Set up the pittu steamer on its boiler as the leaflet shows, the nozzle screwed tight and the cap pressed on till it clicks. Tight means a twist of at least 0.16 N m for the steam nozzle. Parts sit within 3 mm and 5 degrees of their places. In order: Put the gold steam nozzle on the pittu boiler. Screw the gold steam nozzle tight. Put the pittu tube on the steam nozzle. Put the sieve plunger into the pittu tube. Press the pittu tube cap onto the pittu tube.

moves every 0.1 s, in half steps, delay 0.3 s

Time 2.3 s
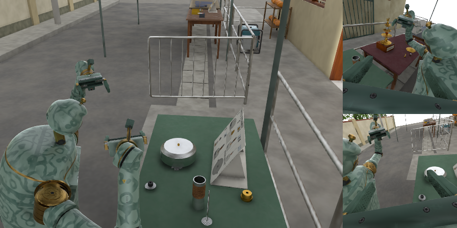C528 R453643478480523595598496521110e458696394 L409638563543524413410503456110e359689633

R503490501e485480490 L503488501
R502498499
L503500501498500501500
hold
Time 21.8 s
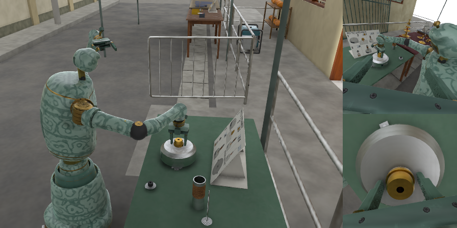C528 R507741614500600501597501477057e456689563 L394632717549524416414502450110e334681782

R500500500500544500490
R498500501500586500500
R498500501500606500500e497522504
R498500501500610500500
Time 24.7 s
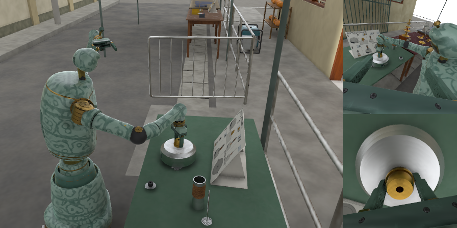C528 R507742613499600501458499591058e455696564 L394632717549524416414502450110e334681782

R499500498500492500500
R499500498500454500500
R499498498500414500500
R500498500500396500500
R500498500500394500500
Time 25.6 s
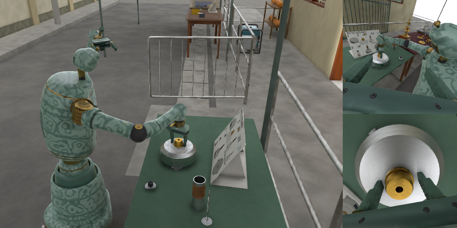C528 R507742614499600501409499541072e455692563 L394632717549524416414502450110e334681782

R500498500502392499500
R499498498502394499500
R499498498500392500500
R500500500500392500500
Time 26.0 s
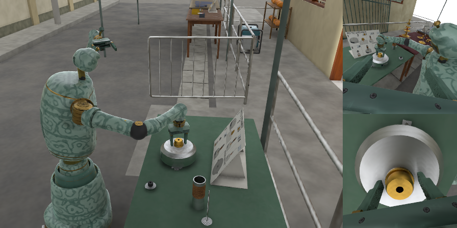C528 R507742614499600501407500462072e456688563 L394632717549524416414502450110e334681782

R500498500500392500500
R499498498500394500500
R499498498500392500500
R500498500501392502500
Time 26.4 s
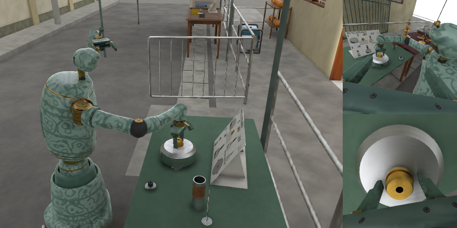C528 R507742614499600501462501407072e456685562 L394632717549524416414502450110e334681782

R500500500501392502500
R500498500500392500500
R497498499502392499500
R497498499503392501500
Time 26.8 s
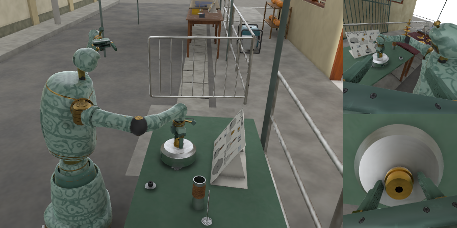C528 R507742613499600501539501408072e456681562 L394632717549524416414502450110e334681782

R499500498500392500500
R500500500500392500500
R500498500500392500500
R500498500500392500500
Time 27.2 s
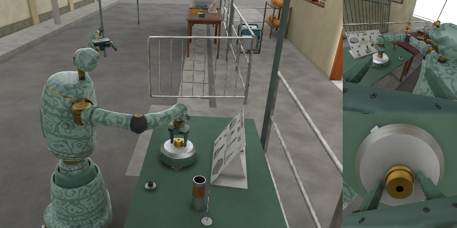C528 R507742613499600502593501465072e456679562 L394632717549524416414502450110e334681782

R500498500500392500500
R499498498501392502500
R499498498501392502500
R500498500500400500500
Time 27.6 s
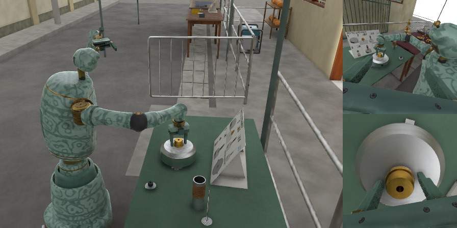C528 R507742614500600501591500542072e456676563 L394632717549524416414502450110e334681782

R498500501500438500500
R499500498500476500500
hold
hold
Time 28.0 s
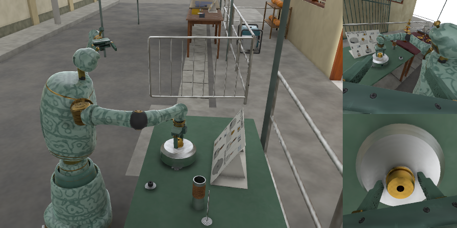C528 R507741614499600502535499594072e456674563 L394632717549524416414502450110e334681782

R498498501500502500460
R498498501500502500460
R498498496498500501460
R498498496498500501490
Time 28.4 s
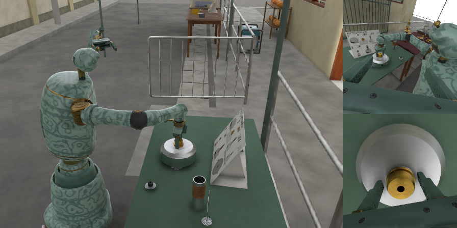C528 R507742613499600502524499597072e456674563 L394632717549524416414502450110e334681782

R498498496500508500490
R498498496500546500490
R498498496498586501500
R498498496498604501500
R499498498498608501500
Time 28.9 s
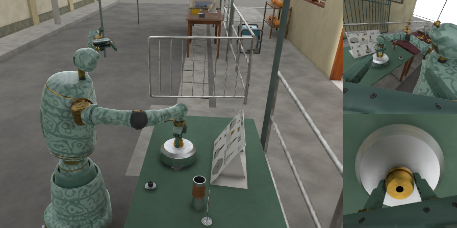C528 R507742614499600502526498596058e456674563 L394632717549524416414502450110e333681782

R499498498498610501500
R499498498498610501500
R499498498498608501500e498518496
R499498498500608500500
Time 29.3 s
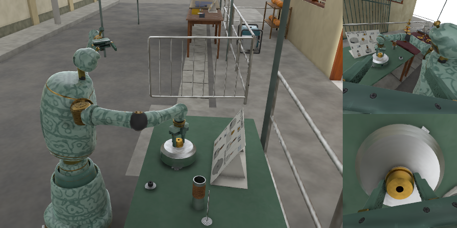C528 R507742614499600502582500557058e456676563 L394632717549524416414502450110e334681782

R499500498500608500500
R499500498500610500500
R500500500500610500500
R500500500500608500500
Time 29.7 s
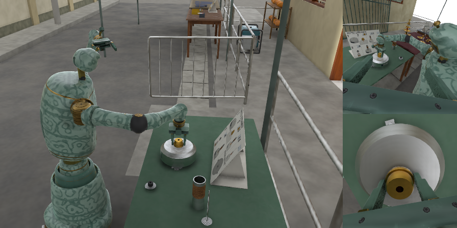C528 R507742614499600501598501481058e456679562 L394632717549524416414502450110e334681782

R500500500500606500500
R500500500497608499500
R501500497498608501500
R501500497499606498500
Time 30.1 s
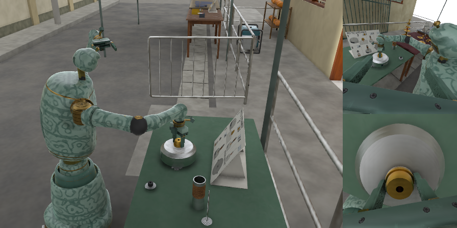C528 R507742614499600502554502416058e456682562 L394632717549524416414502450110e334681782

R501500497499606498500
R502500499497608499500
R500500500498610501500
R499500498498608501500
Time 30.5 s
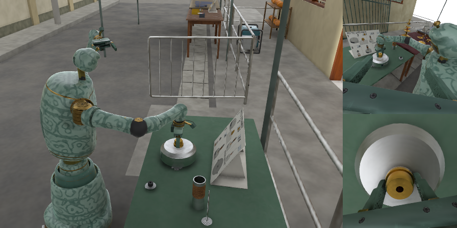C528 R507742614499600502478502403058e456685562 L394632717549524416414502450110e333681782

R499500498500606500500
R499500498500608500500
R499500498498610501500
R499500498498608501500
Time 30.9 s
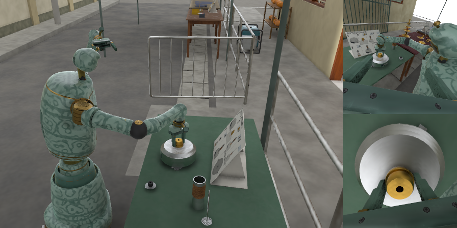C528 R507742614500600502414500448058e456688562 L394632717549524416414502450110e334681782

R499500498500606500500
R499498498500606500500
R497500499500608500500
R497500499500602500500
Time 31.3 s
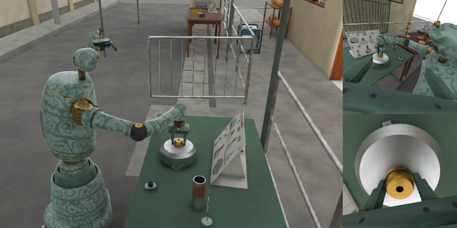C528 R507742614499600501403499525058e456691563 L394632717549524416414502450110e333681782

R497498499500564500500
hold
hold
hold
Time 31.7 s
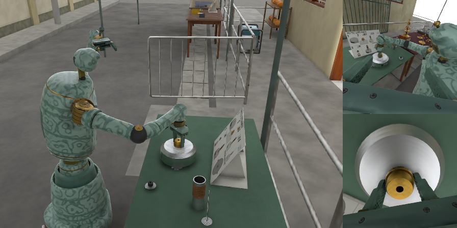C528 R507742613499600501449499586058e455695564 L394632717549524416414502450110e334681782

R497498499500500500515
hold
hold
R498500501
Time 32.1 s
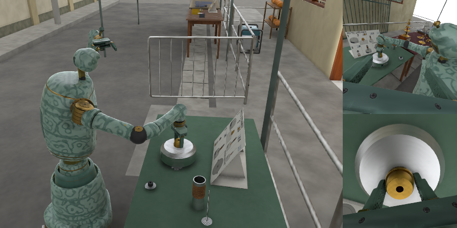C528 R507742613499600501458499591058e455695564 L394632717549524416414502450110e334681782

R498500501500474500500
R498500501500432500500
R500498500500402500500
R500498500500394500500
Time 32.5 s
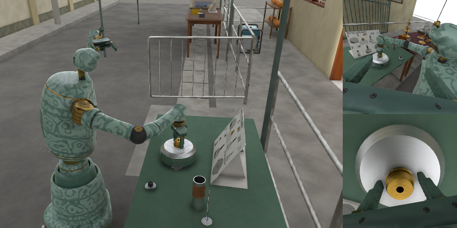C528 R507742613499600501457499590073e455695564 L394632717549524416414502450110e334681782

R499498498500392500500
R499498498500392500500
R499498498500394500500
R499500498501394502500
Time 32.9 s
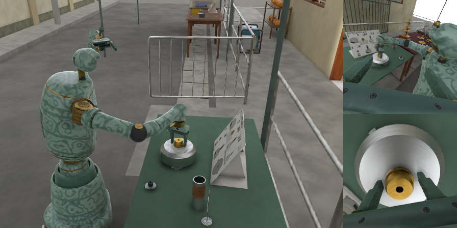C528 R507742614499600501409499541073e455692563 L394632717549524416414502450110e334681782

R500498500501392502500
R500498500500392500500
R498498501500392500500
R499498498502390499500
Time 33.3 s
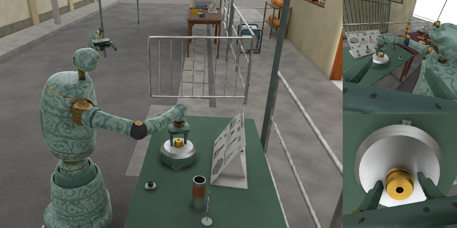C528 R507742613499600501407499463073e456688562 L394632717549524416414502450110e334681782

R499500498502392499500
R499498498500392500500
R500498500500392500500
R500498500500392500500
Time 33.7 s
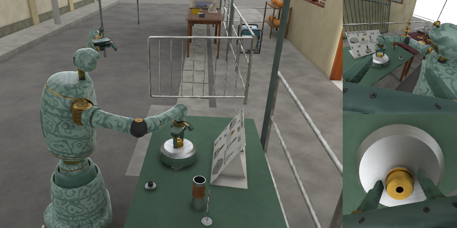C528 R507742613499600501462501407073e456685562 L394632717549524416414502450110e334681782

R500500500500392500500
R500498500501392502500
R497498499501392502500
R499498498500392500500
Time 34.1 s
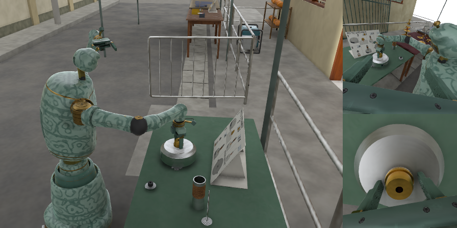C528 R507742613500600501540501408073e456682562 L394632717549524416414502450110e334681782

R499498498500394500500
R500498500501392502500
R500500500501392502500
R500500500500392500500
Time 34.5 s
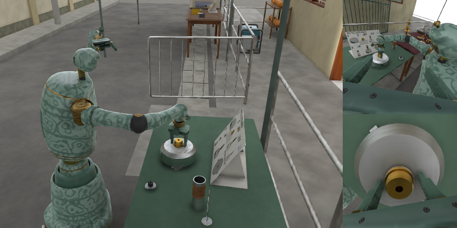C528 R507742613499600501593501464073e456679562 L394632717549524416414502450110e334681782

R499498498502392499500
R499498498501392502500
R499498498501392502500
R500498500500392500500
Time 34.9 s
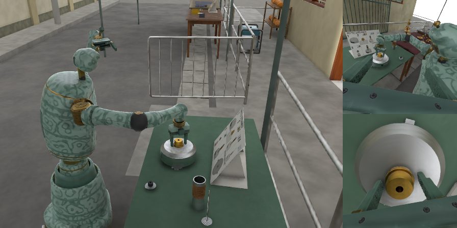C528 R507742614500600501591500542073e456676563 L394632717549524416414502450110e334681782

R498498501500416500500
R497500499500458500500
hold
R500498500500500500500
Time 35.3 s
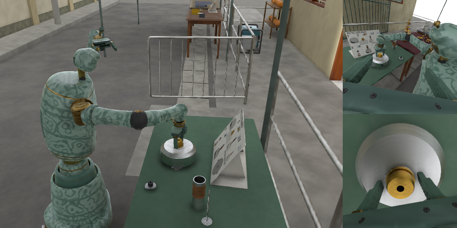C528 R507742614499600501535499594073e456674563 L394632717549524416414502450110e334681782

R500498500
hold
R500500500500500500460
R500498500500500500460
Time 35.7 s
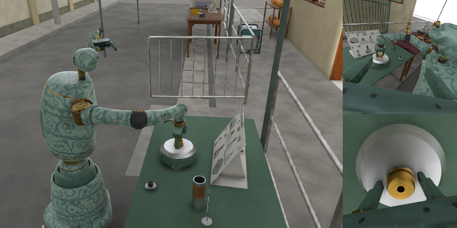C528 R507742614499600501525499597073e456674563 L394632717549524416414502450110e334681782

R498498496500500500460
R498498496500500500490
R498498496500524500490
R498498496500566500490
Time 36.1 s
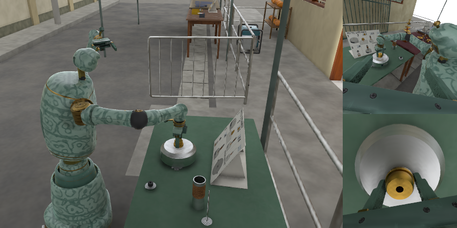C528 R507742614499600501525499597058e457674564 L394632717549524416414502450110e333681782

R499498498500598500500e500516496
R499498498500608500500
R499498498499610498500
R499498498499608498500
